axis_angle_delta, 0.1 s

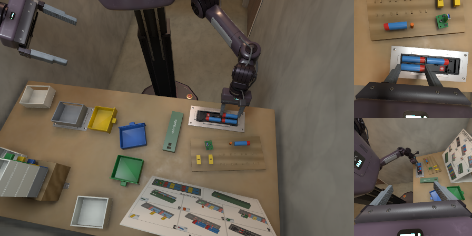R 299 -173 449, 1 81 -59, 97 -14 -19, 110. L 352 327 43, 31 -7 -95, -21 -98 0, 64. Base. Camera 692 113 806, -40 -3 -92, 4 100 -5

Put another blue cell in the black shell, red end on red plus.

right position: 0.0 0.0 0.0
left position: 0.0 0.0 -0.5; rotation: 0.16 -0.66 0.74 0.7; gripper: 7.4
base: 0.0 0.0 0.0
